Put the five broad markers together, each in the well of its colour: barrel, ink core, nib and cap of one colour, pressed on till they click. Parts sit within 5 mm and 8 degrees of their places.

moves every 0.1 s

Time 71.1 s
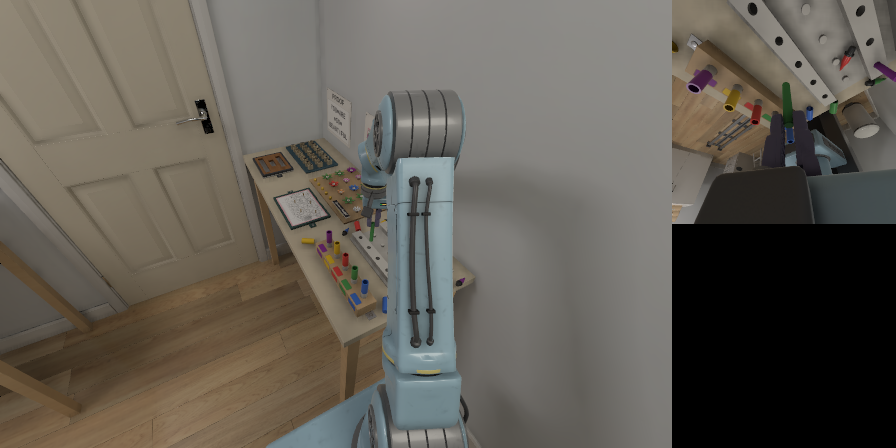C541 R523628396499599487600500495009e525533335

R475488456
R478491462
R482494469
R487498479
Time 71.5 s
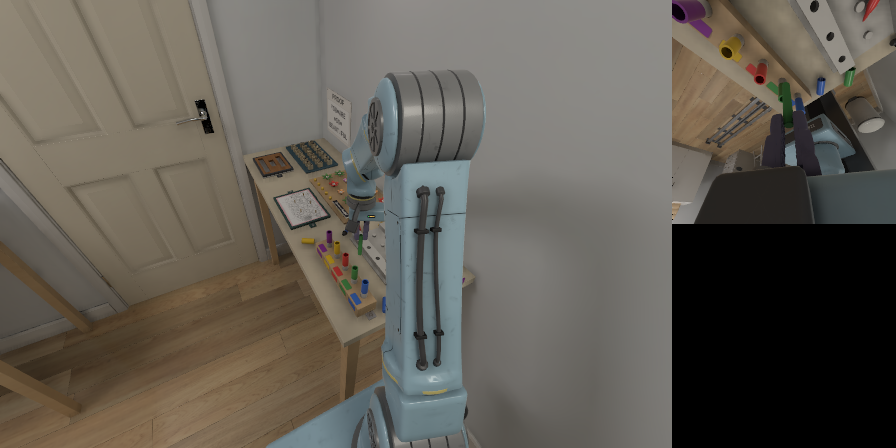C541 R514624380500599486600500495009e522525322

R492501487
R496503493
R498502496
hold
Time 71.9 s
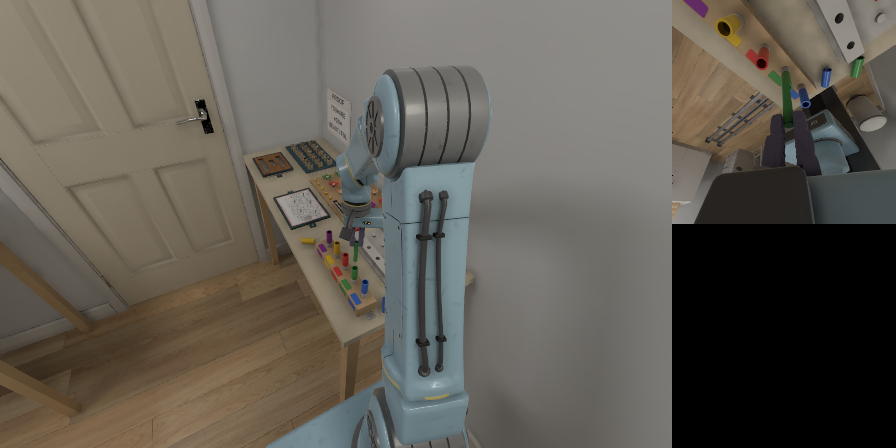C541 R511625375499599486600500495009e521524319

hold
R500501500
hold
R500500500
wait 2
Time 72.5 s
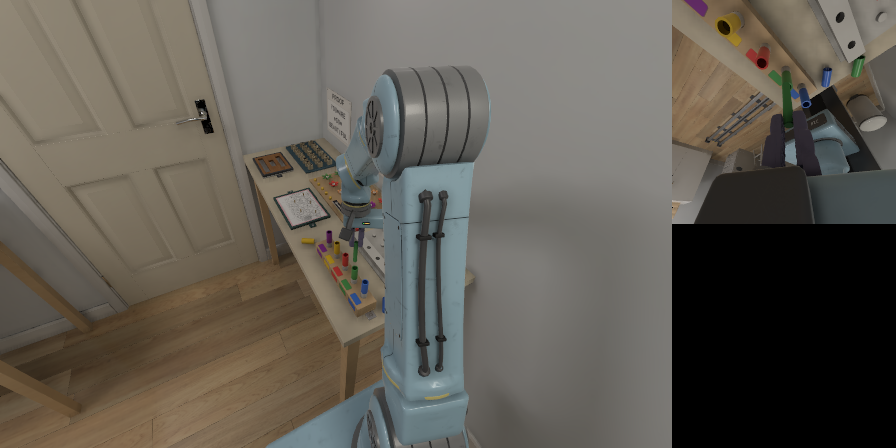C541 R511625375499599486600500495009e521524319

hold
R500502495
R500504490
R500504491
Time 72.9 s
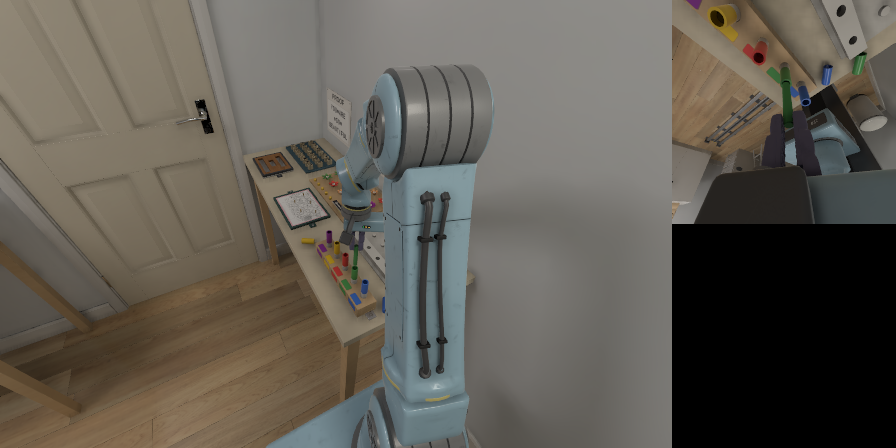C541 R511626373500599486600500495009e521524318

R500503495
R500503498
R500503500
R500504500
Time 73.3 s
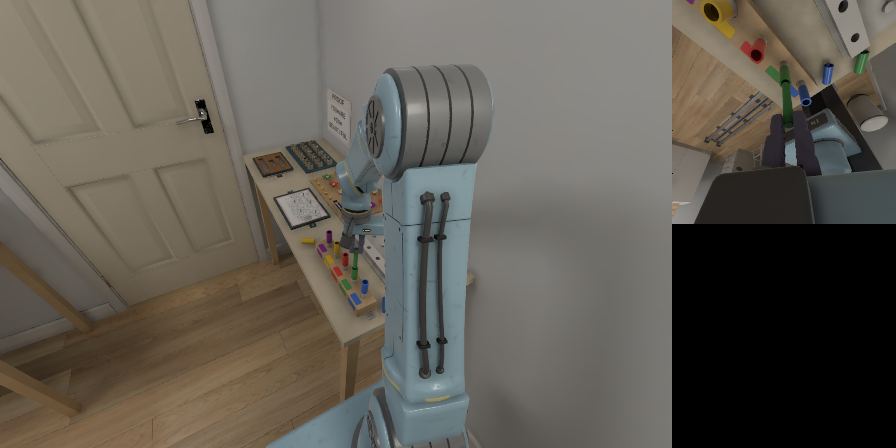C541 R511628372499599486600500495009e521523318

R500505500
R500509500
R500513500
R500520500
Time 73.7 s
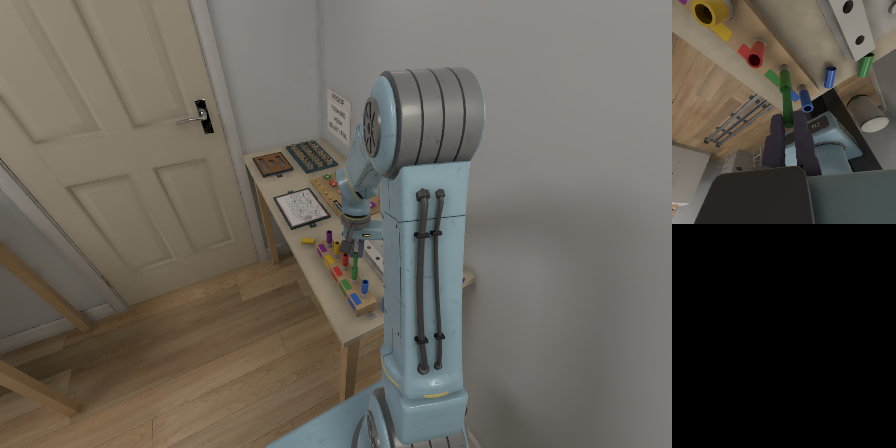C541 R511632372500599486600500495009e521525321

R500524500
R500524500
R500519500
R500512500
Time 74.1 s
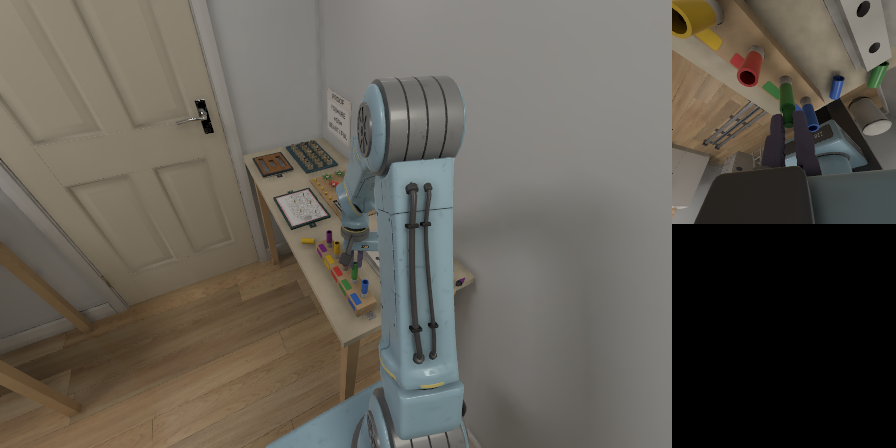C541 R511641372499599486600500495009e520528327

R500506500
R500502500
hold
hold
hold
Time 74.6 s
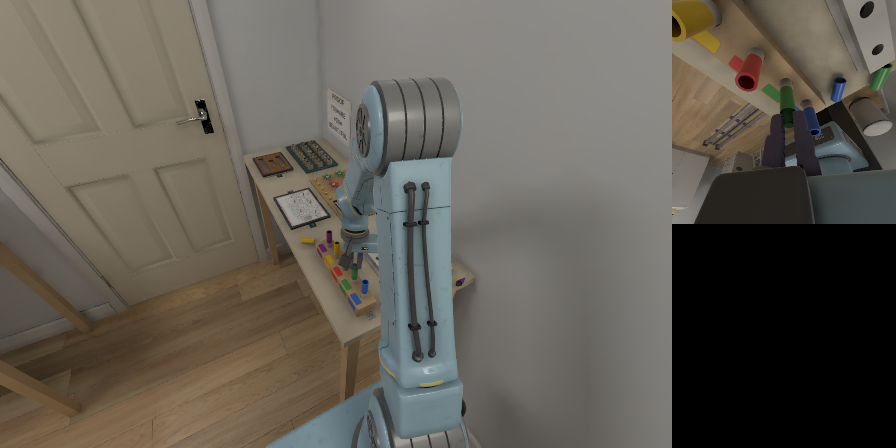C541 R511642372499599486600500495009e520529328

R500500500500500500508
hold
hold
hold
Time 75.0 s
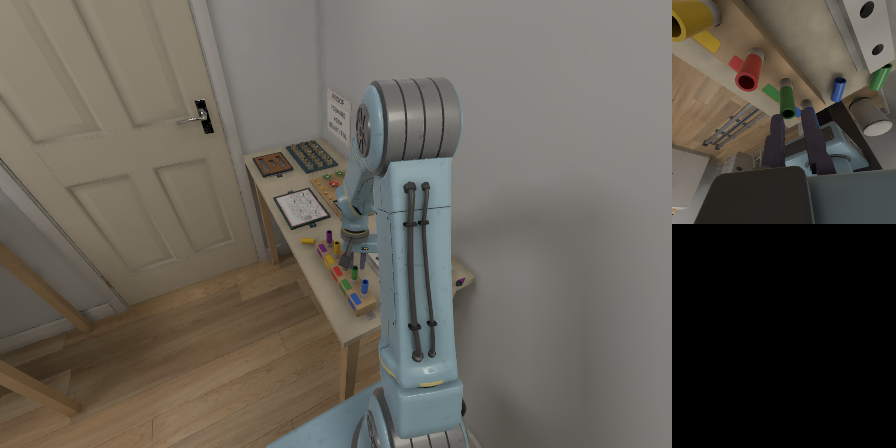C541 R511642372499599486600500495018e520529328

R501498500
R502494500
R510491501500500500506
R524492502
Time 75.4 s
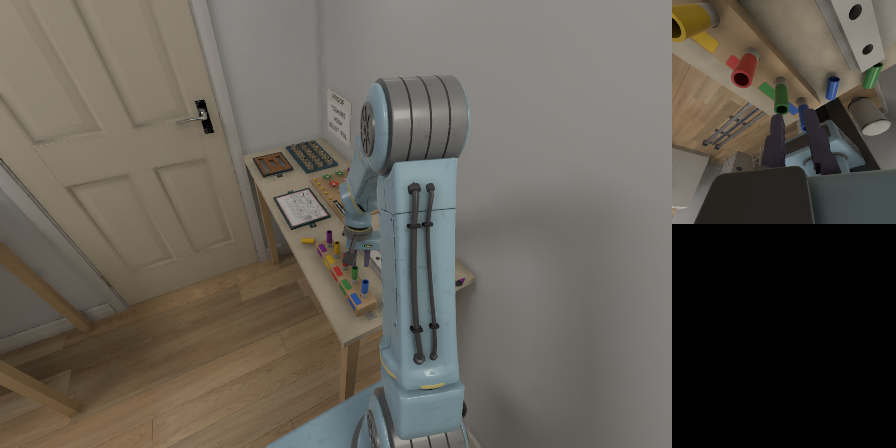C541 R515640372500599486600500495024e521528327

R538493503
R548494505
R553497507
R555502510
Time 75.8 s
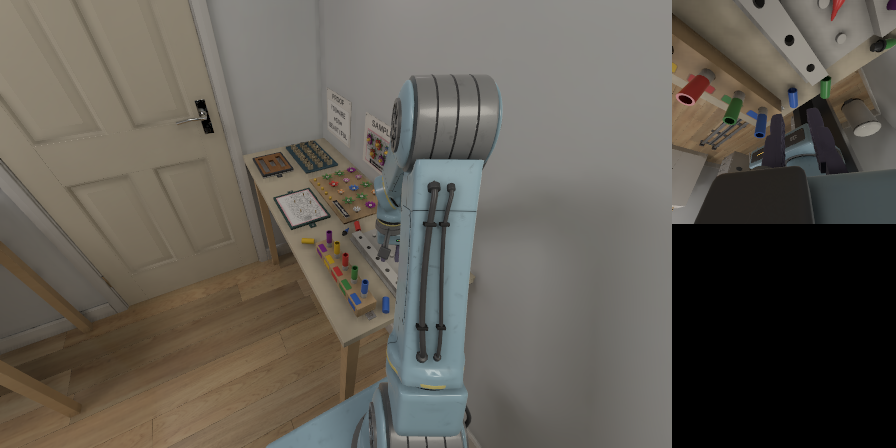C541 R535638375499599486600500495024e529527326

R554506513500500500496
R553509517
R549511518
R542512517
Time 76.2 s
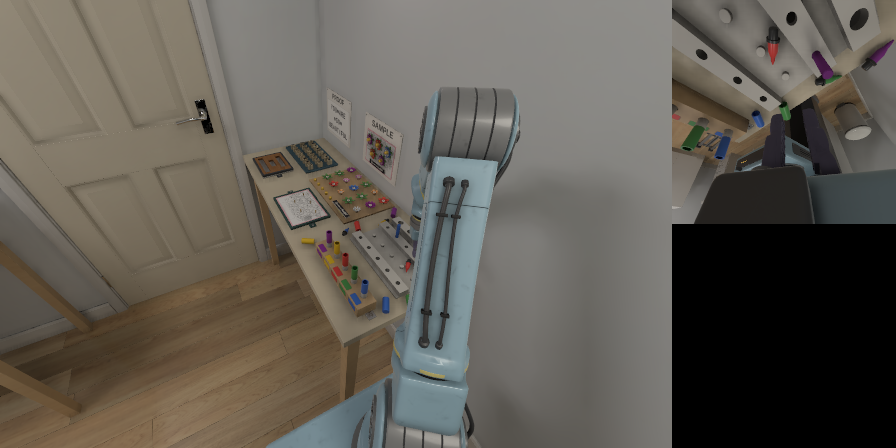C541 R557642382499599486600501495020e539532334

R530510514
R520508510
R512505506
R507502503
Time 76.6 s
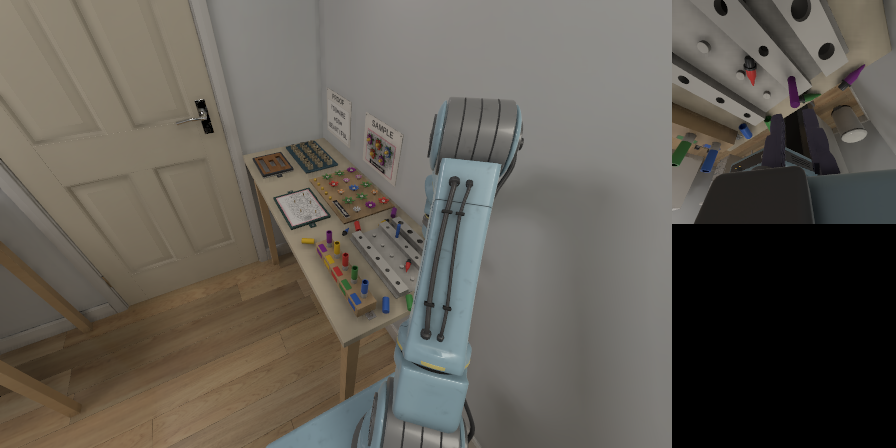C541 R565645386499599486600500495020e544537339

R503501501
hold
hold
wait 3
R501507500
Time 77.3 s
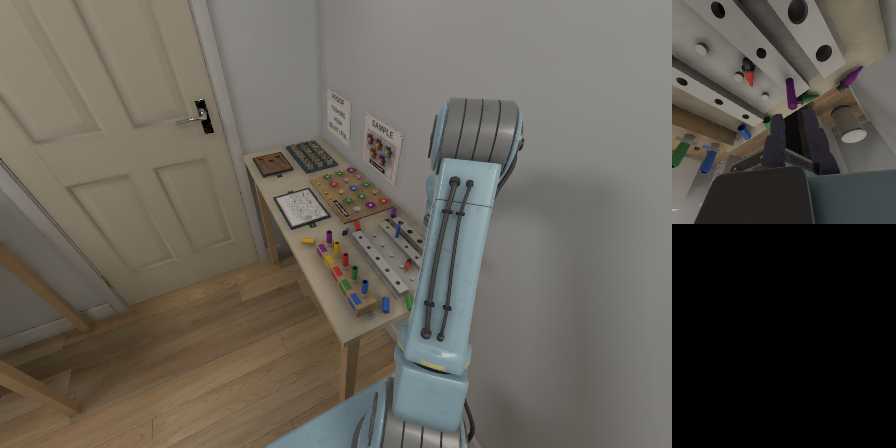C541 R565645386499599486600500495020e545537339

R501514501
R501514501
R500509500
R501504499
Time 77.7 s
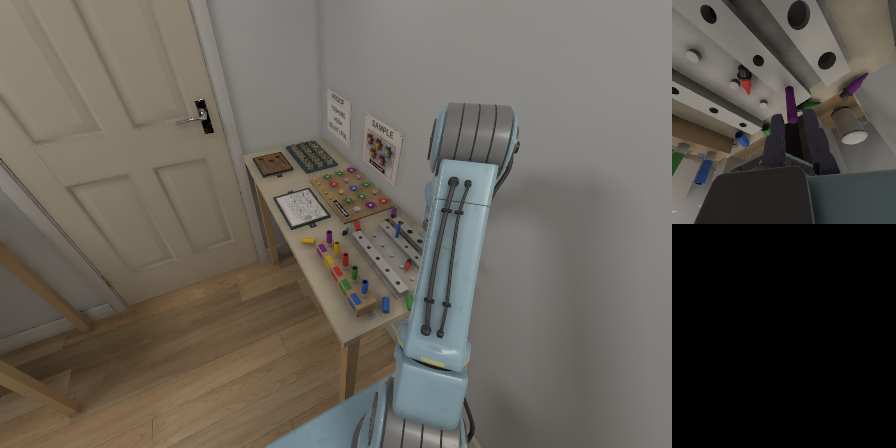C541 R566650386499599486600500495020e546540342

R503502500
hold
hold
R500499500500500500489
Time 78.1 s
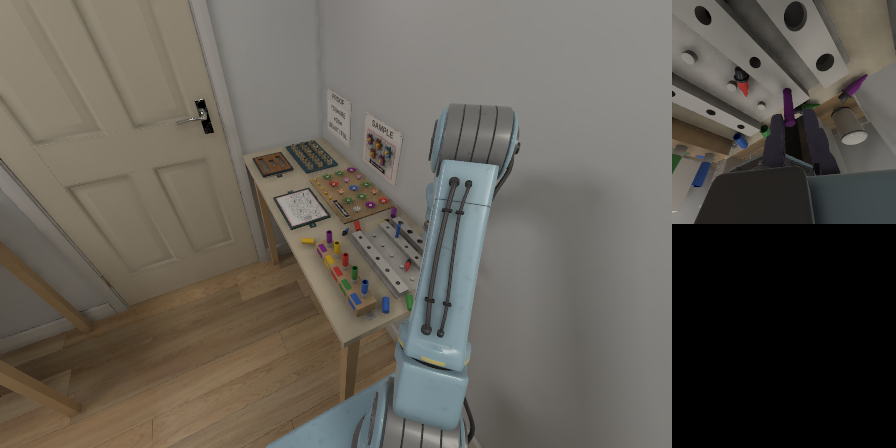C541 R567651386499599486600500495020e546540342

hold
hold
hold
hold
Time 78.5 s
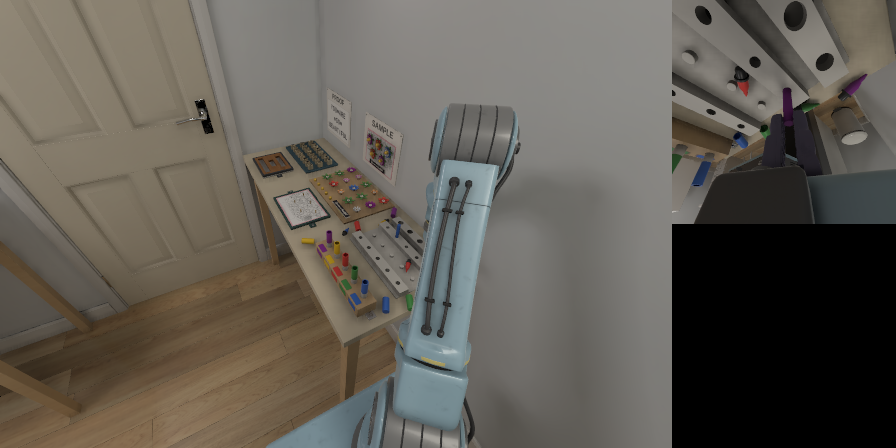C541 R567650386499599486600500495010e546540342

R500500500500500500497
hold
hold
R500492500
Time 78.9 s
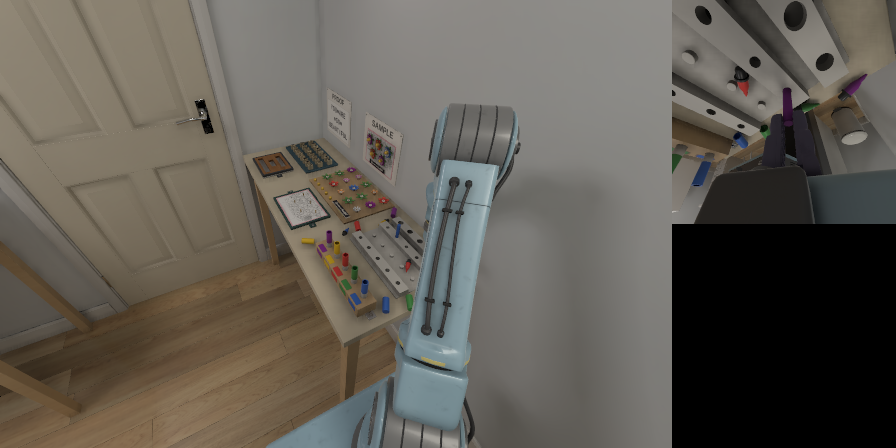C541 R567650386499599486600500495010e546540342

R499483500
R494478501
R488479504
R476480509
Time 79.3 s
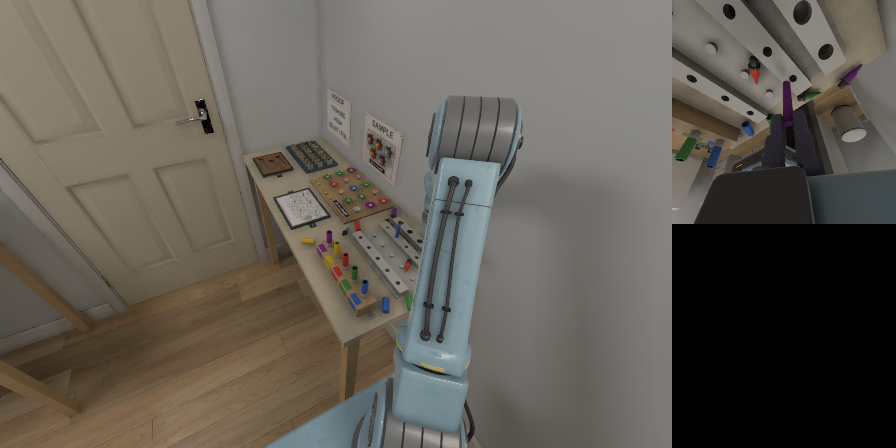C541 R563641387499599486600500495010e543536338

R464480513
R454482516
R449483518
R448485518
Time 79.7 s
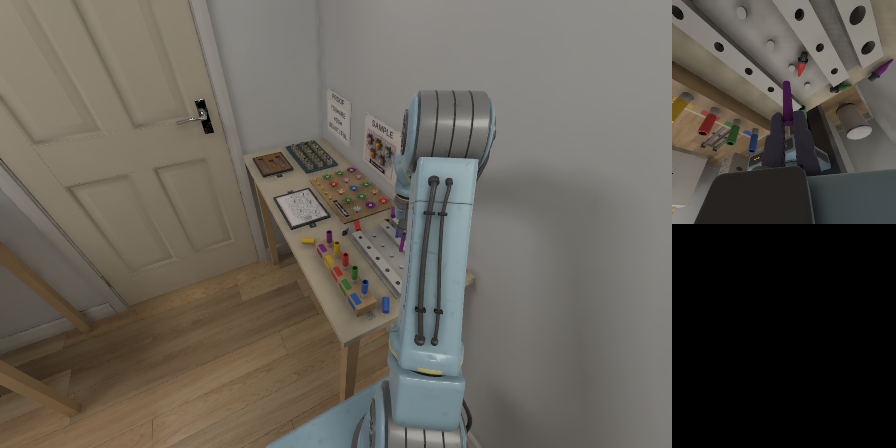C541 R543633394499599486600500495010e534534337

R448485518
R448487518
R447488518
R448489518
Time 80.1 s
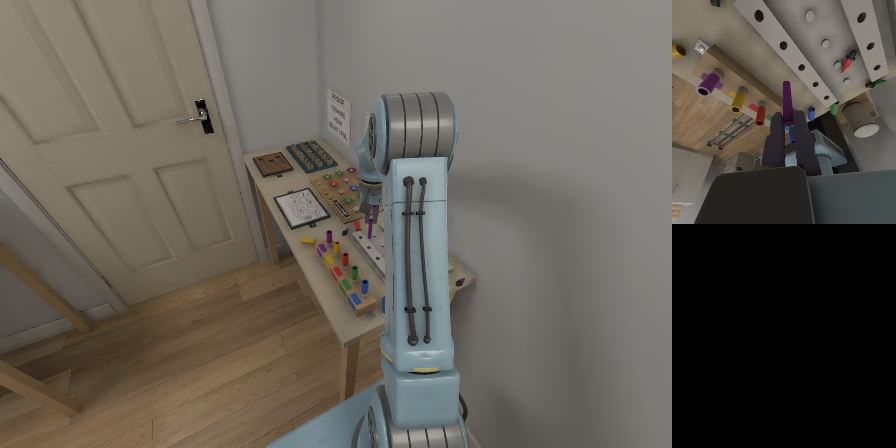C541 R521628402499599486600500495010e524535339

R449490518
R452492517
R460495514
R473498510
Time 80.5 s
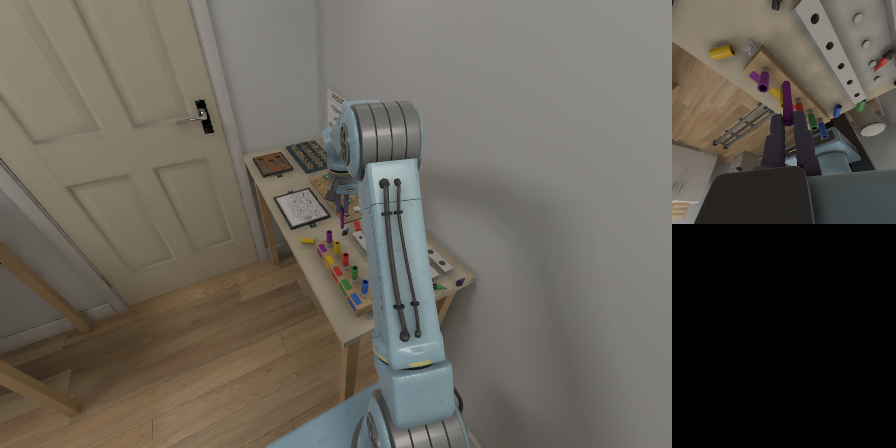C541 R502625409499599486600500495010e515539343

R483501506
R490502503
R495502502
hold
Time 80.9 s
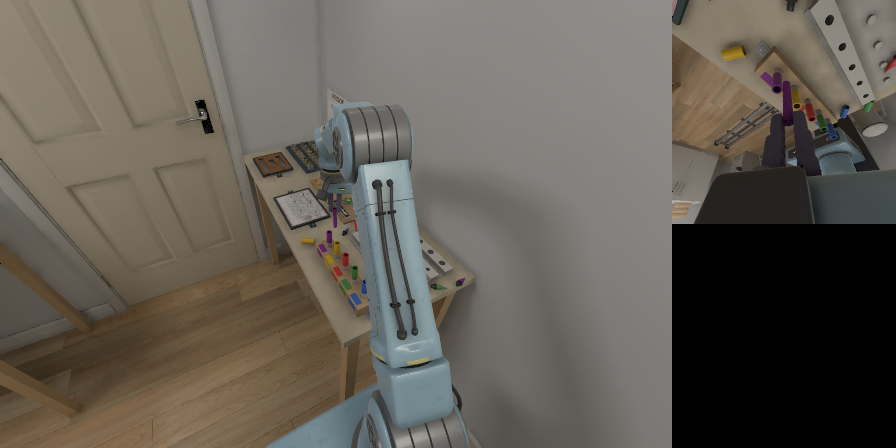C541 R498625410499599486600500495010e513541344

hold
hold
R500500500
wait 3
R496501497
R492502494499500501500
R491503494e501499500
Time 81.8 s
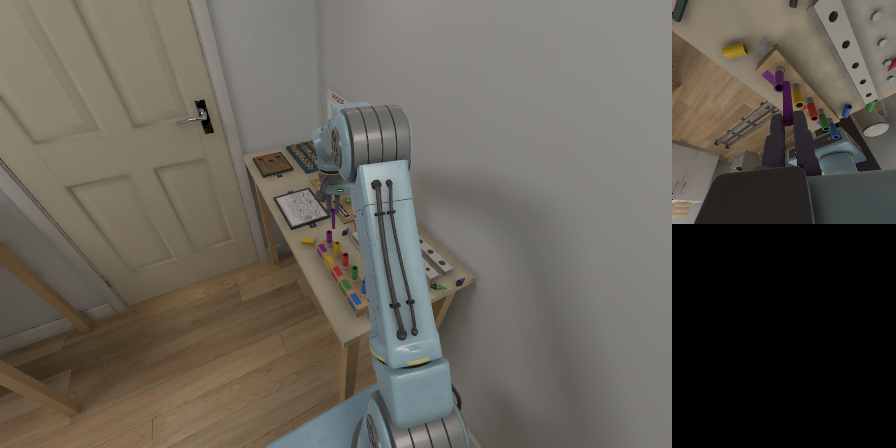C541 R496626409499599485600501495010e512541344

R492503495499500501500
R495503497
R497502498
R499503499
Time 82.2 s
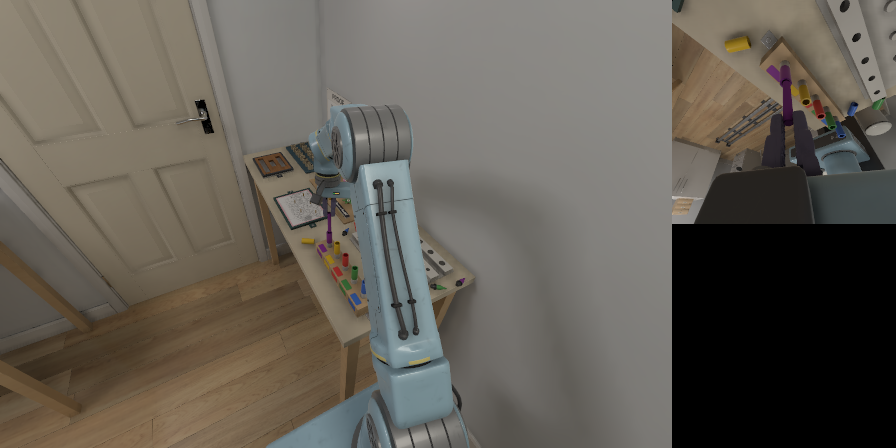C541 R494627407498599484600501495010e512541344

R499503500
R500504500
R500505500
R500508500
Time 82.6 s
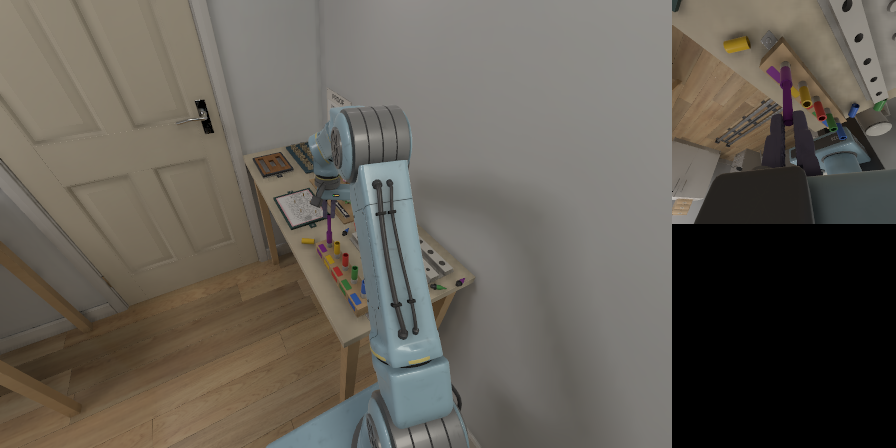C541 R494629407498599485600502495010e512542345

R500513500
R500520500
R500525500
R500524500
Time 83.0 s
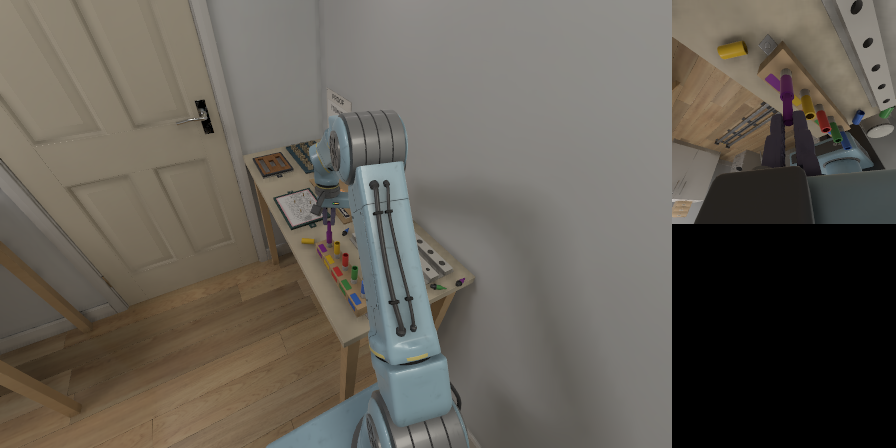C541 R493637407498599484600501495010e511544347

R500519500
R500512499
R500507500
R500502500
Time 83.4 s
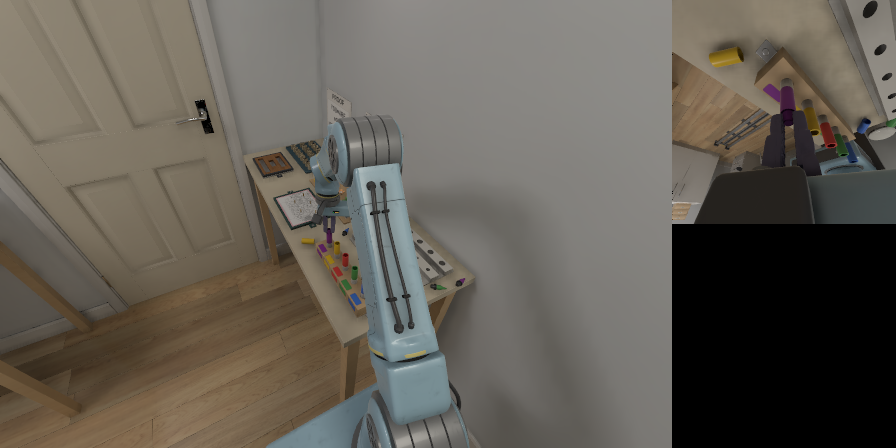C541 R493643407498599484600502495010e511547349

hold
hold
R500499500500500500508
hold
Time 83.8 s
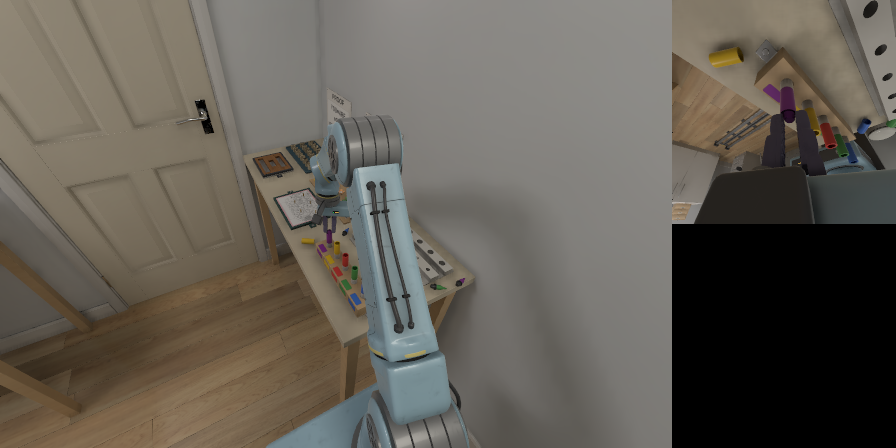C541 R493643407498599484600502495017e511547350

R500500500
hold
R500500500
R501496500
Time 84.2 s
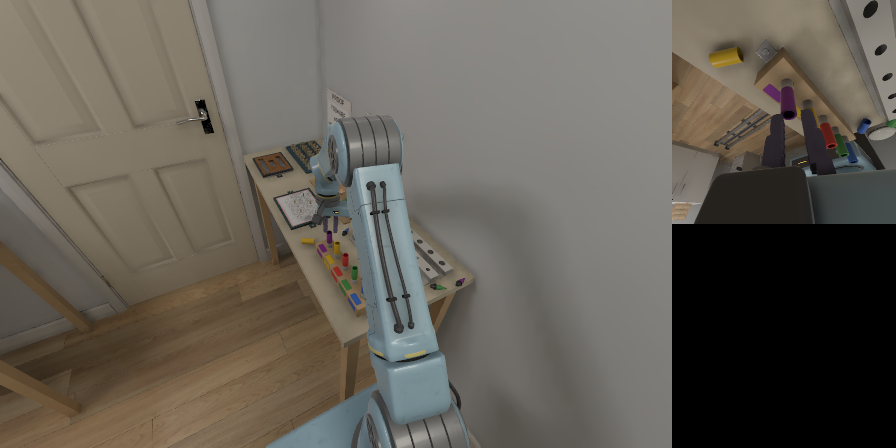C541 R493643407498599484600502495018e511547350

R505492501500500500506
R517491502
R531493502
R544494503501500499500
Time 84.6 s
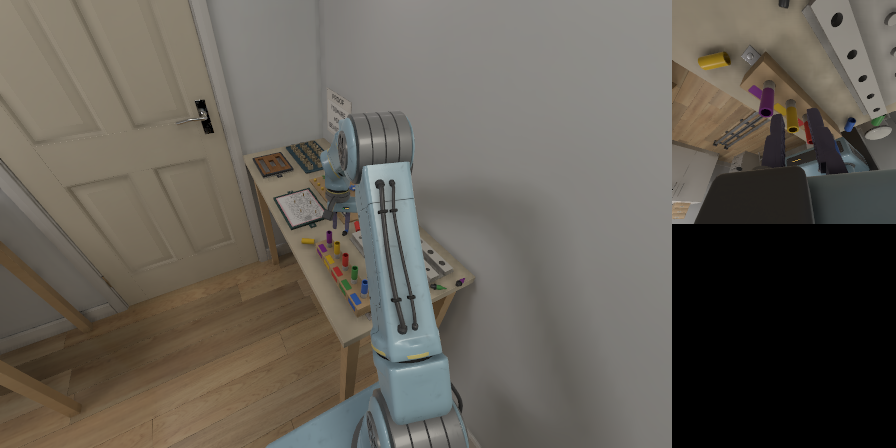C541 R503639408498599485600501495024e514545348

R552495505
R555499508
R556504511500500499496
R554508515
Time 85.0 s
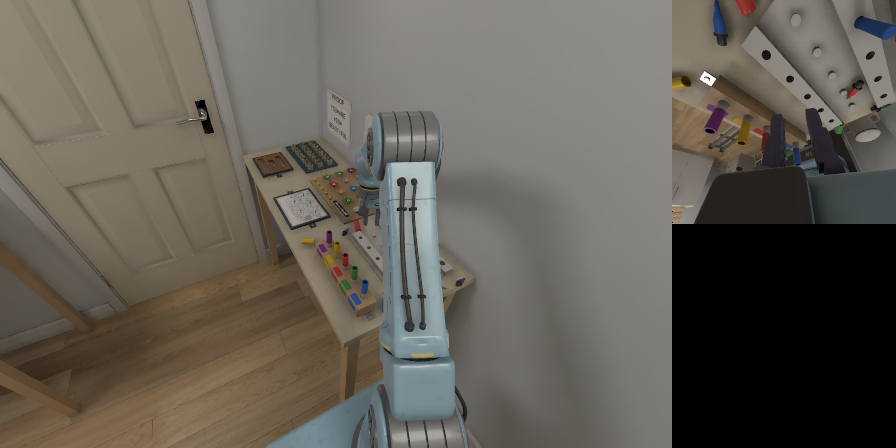C541 R527640412499599486600500495020e525545350

R551510518
R544512517501500500500
R537512515
R526508512
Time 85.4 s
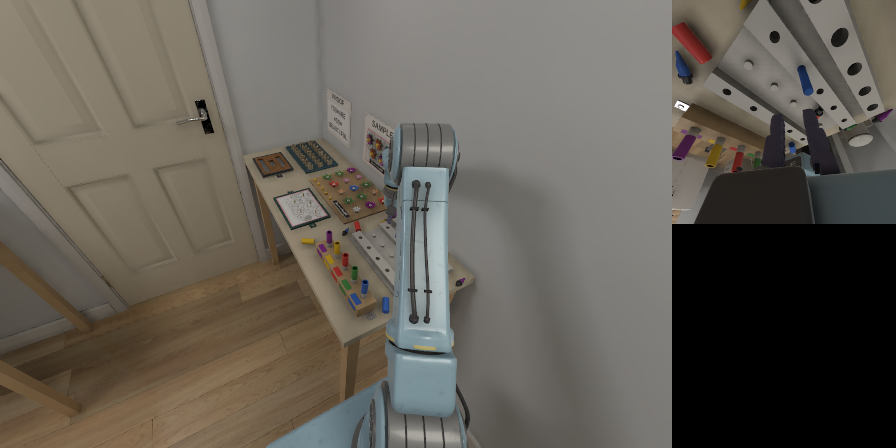C541 R544644419499599486600500495020e535552356

R516506508
R509503504
R505502503
hold
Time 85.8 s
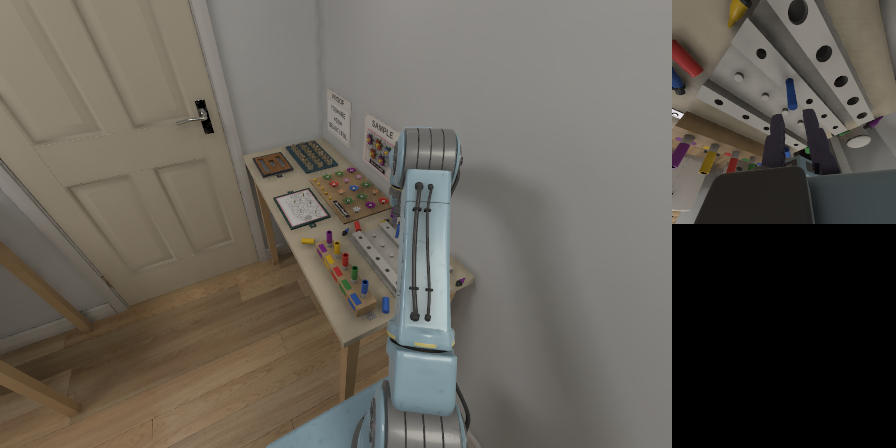C541 R548646421499599486600500495020e537555358

hold
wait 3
R501507500
R501514500
R501514500
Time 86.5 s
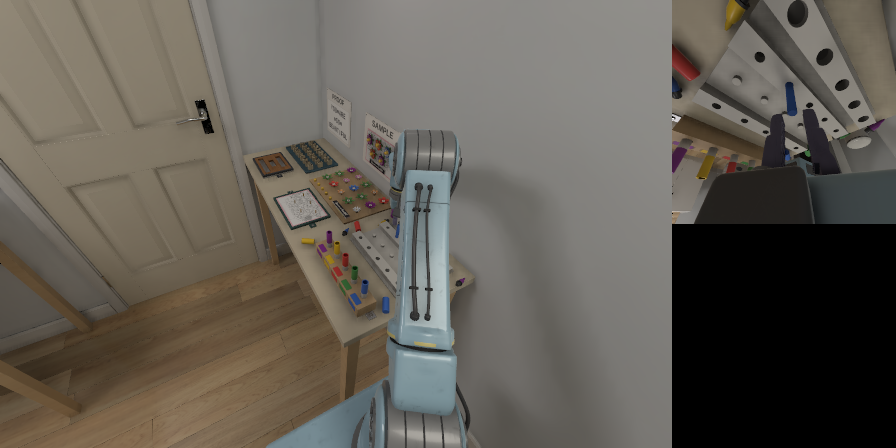C541 R548649421499599486600500495020e537556359

R501509500
R502504500
R503502500
hold
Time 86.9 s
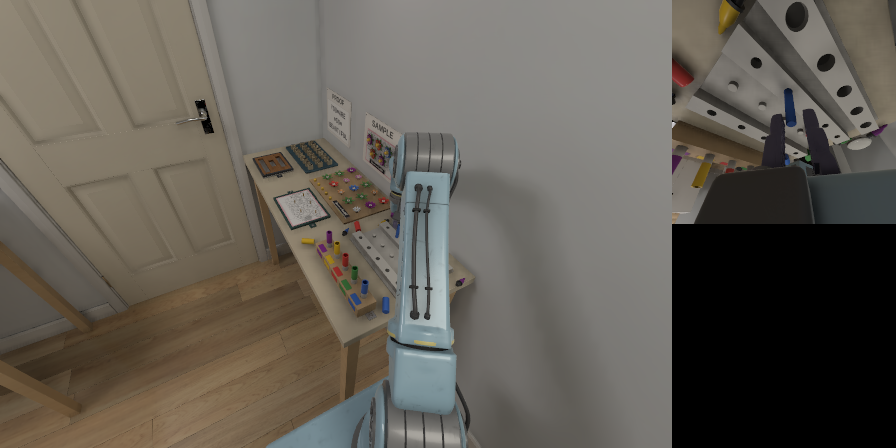C541 R549651421499599487600500495020e538557360

hold
R500500500500500500489
hold
hold
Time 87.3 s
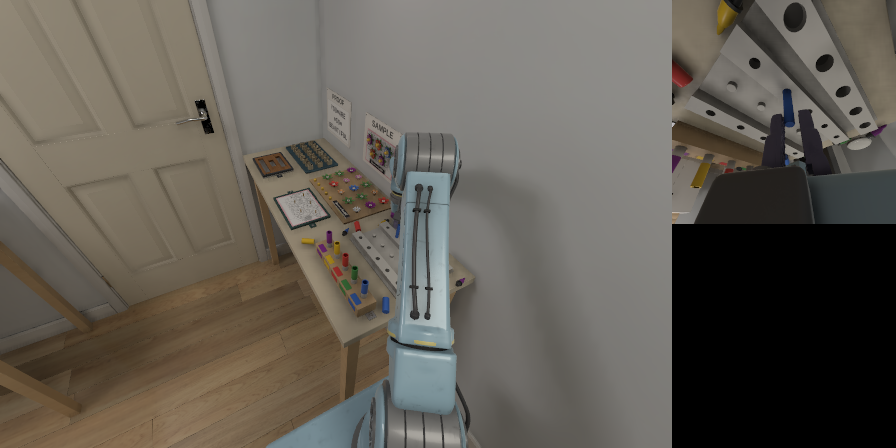C541 R549651421499599487600500495010e538557360

hold
hold
R500500500500500500497
hold
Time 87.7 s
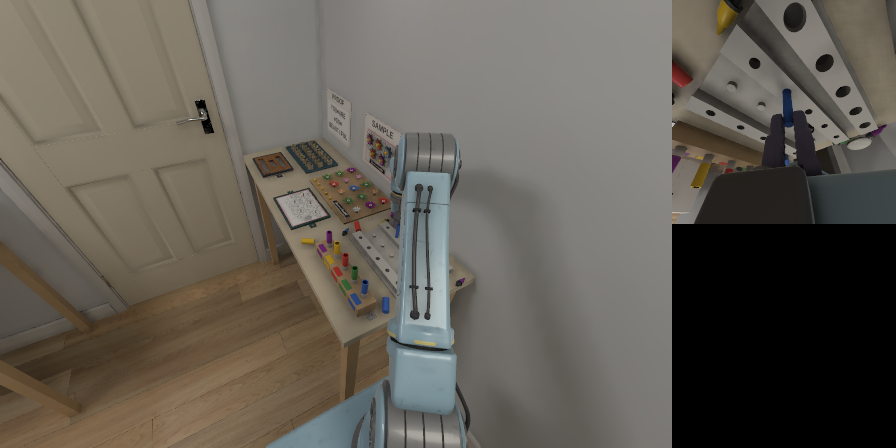C541 R549651421499599487600500495010e538557360

hold
R500492500
R499484499
R498480496
